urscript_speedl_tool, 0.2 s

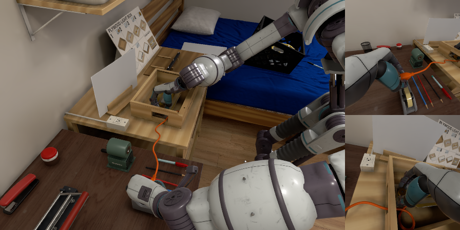R -29 727 854, -15 98 -14, -72 -1 69, 30, tips 20 33 153, 34 82 154, 9 85 153. L -44 671 407, 9 84 53, 96 6 -26, 10, tips 22 -35 153, 24 -75 155, 9 -56 78. Base. Camera 764, 3 66 75, 100 -4 0

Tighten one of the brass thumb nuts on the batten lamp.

speedl(in_tool([-0.001, 0.003, -0.002, 0.25, -0.02, -1.28]), a=5) # right
rq_move(188) # right
set_thumb([0.000, 0.000, 0.000]) # right
set_index([0.000, 0.000, 0.000]) # right
set_middle([0.001, -0.001, 0.005]) # right
speedl(in_tool([0.000, 0.000, 0.000, 0.00, 0.00, 0.00]), a=5) # left
rq_move(255) # left
set_thumb([0.000, 0.000, 0.000]) # left
set_index([0.000, 0.000, 0.000]) # left
set_middle([0.000, 0.000, 0.000]) # left
set_base([0.000, 0.000, 0.00])
